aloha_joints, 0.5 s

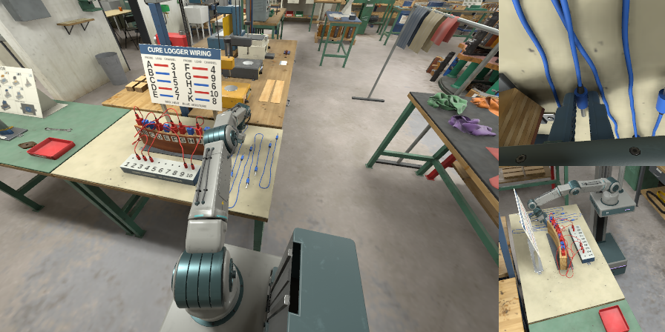R joints 76 73 -20 39 35 99 7, 211 -603 20, 24 47 -85, -97 17 -18, 12. Torso joints 529. Base. Head -77 47. Camera -59 72 680, 15 -66 -73, -97 -22 0
[1.323, 1.280, -0.350, 0.674, 0.607, 1.721, 0.118, 0.11, 0.529, 0.000, 0.000, 0.000, -1.344, 0.821]

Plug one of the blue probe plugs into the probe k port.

[1.220, 0.968, -0.392, 1.078, 0.563, 1.464, -0.001, 0.00, 0.529, 0.000, 0.000, 0.000, -1.343, 0.821]
